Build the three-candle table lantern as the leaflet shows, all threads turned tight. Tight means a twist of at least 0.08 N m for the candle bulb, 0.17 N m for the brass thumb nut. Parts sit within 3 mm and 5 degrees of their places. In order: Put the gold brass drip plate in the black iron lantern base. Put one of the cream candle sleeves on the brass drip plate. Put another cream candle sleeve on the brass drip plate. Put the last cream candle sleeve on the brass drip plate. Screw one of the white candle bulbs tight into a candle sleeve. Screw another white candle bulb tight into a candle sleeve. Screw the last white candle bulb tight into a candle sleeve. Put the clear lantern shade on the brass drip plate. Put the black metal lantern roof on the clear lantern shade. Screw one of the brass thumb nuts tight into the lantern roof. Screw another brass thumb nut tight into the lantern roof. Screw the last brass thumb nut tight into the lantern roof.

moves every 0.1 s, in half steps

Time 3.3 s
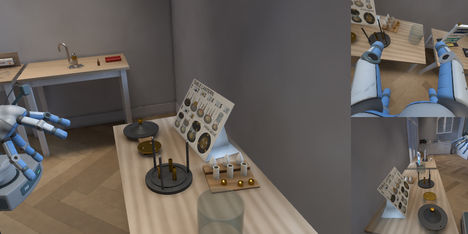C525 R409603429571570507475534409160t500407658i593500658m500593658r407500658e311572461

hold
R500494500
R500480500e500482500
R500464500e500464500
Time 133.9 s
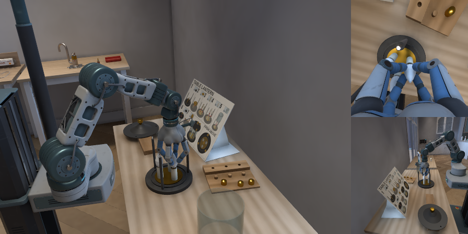C525 R492669507500600500466500406025t500479657i523500656m500523657r479500657e441570468

R502502501500526500500
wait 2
Rt500505498i492500497m500492497r510500496
Rt500502500i497500499m500497499r503500499
Rt500499500i501500500m500501500r499500500
Rt500497500i503500500m500503500r497500500
hold
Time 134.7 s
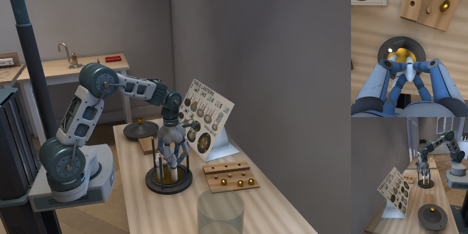C525 R492669507500600500461500408028t500478657i525500657m500525657r478500658e441570468

hold
R500500500500492500500i499500500
R500498500500454500500t500498500i499500500m500499500r497500500
R501498498500412500500m500500501
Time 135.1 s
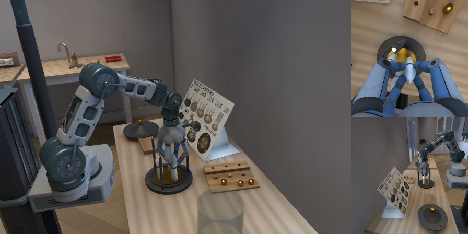C525 R492669507500600500474500403031t500476657i525500657m500526657r476500658e441570468

R501498498500390500500i501500501
R501500498500386500500
R500500500500384500500
R500500500500384500500e502498501
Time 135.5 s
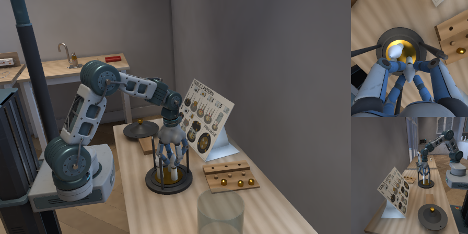C525 R492669506500600500553500415033t500474657i526500658m500526658r474500658e443568468

R500500500500386500500
R500498500500386500500
R500500500500386500500
R500500500500386500500
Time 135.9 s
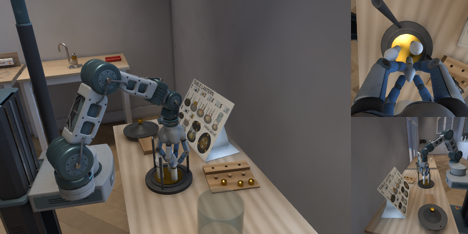C525 R492669506500600500599500483033t500474657i526500658m500526658r474500658e443567468

R500500500500386500500e502502501
R500500500500386500500
R498498499498384499500
R500498500498384499500
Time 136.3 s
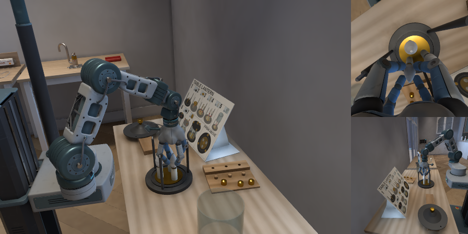C525 R492668506500600500578500562033t500474657i526500658m500526658r474500658e444566467

R502500501500386500500
R501500498499386502500
R500500500500386500500e500500500
R499500502500386500500
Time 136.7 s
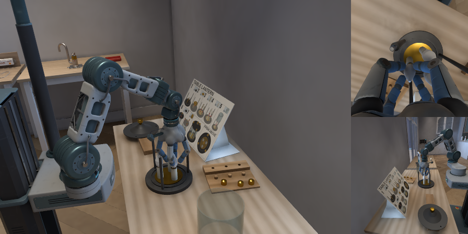C525 R492668506500600500506500600033t500474657i526500658m500526658r474500658e445565467

R498498499500386500500
R500500500500386500500
R502500501501386498500
R500500500501384498500
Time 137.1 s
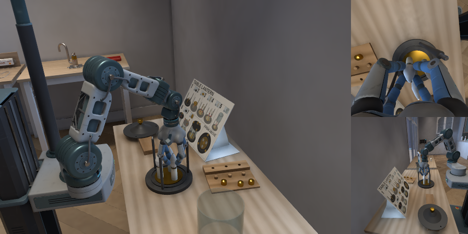C525 R492668506500600501430499571033t500474657i526500658m500526658r474500658e445564467

R500498500498384499500e499502502
R500500500498386499500
R498498499500386500500
R500498500500394500500
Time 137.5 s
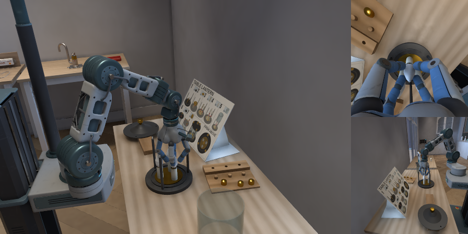C525 R492668506500600500400500495033t500474657i526500658m500526658r474500658e446564467

R500500500500432500500
R500500500500474500500
hold
hold
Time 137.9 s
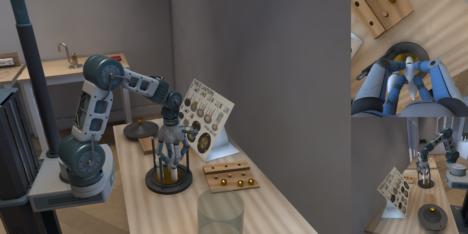C525 R492668506500600500406500465033t500474657i526500658m500526658r474500658e446564467

Rt500504501i495500500m500494500r506500500
hold
Rt500505500i495500500m500494500
Rt500502499i499500499m500498499r502500499
Rt500504498i494500497m500493497r506500497
Rt500507497i489500495m500488495r511500495
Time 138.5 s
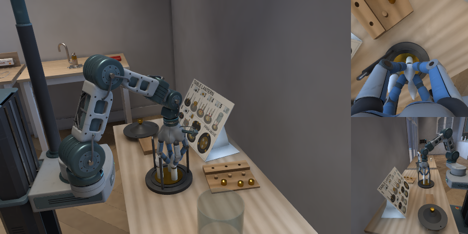C525 R492668506500600500406500466027t500477658i523500658m500523658r477500658e446564467

R500500500500508500500t500509496i486500494m500485493r514500494
R500500500500546500500m500486493r513500494
R500500500500588500500
R500500500500610500500e494508500
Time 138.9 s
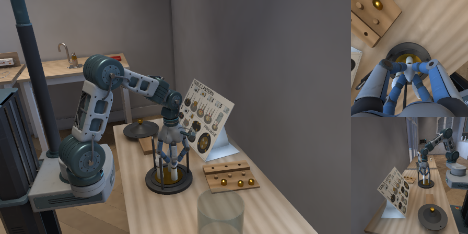C525 R492668506500600500400500497025t500478657i522500657m500522658r478500657e446564467

R500500500500614500500m500487494
R500500500500616500500
R500500500500614500500
R500500500500614500500
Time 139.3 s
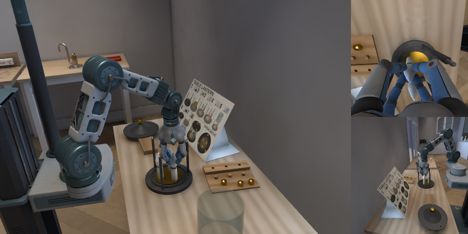C525 R492668506500600500431500573025t500478657i522500657m500522658r478500657e445565467

R500500500500614500500
R500500500500616500500e496506500
R500500500500616500500
R500500500500614500500
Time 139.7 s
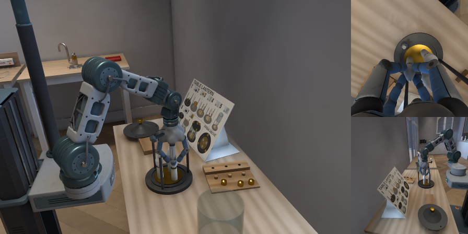C525 R492668506500600500509500600025t500478657i522500657m500522658r478500657e444565467

R500500500500614500500
R500500500500614500500e496506500
R500500500502614501500
R500500500502614501500
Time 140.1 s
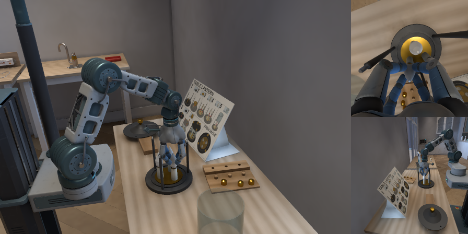C525 R492668506500600500580500560025t500478657i522500657m500522658r478500657e444566468

R500500500500614500500
R500500500500616500500e493510502
R500500500500616500500
R500500500500614500500
